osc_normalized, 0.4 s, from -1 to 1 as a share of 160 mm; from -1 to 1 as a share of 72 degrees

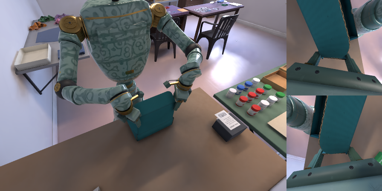R 497 -124 182, -6 18 -98, 87 49 4, 68. L 492 125 181, -7 -15 -99, -86 50 -1, 68. Base. Camera 837 -214 723, -63 28 -72, 43 90 -2

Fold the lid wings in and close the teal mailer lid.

[-0.018, 0.029, 0.003, 0.043, 0.027, -0.207, -0.06, -0.017, -0.032, -0.002, -0.040, 0.024, 0.210, -0.06, 0.000, 0.000, 0.000]
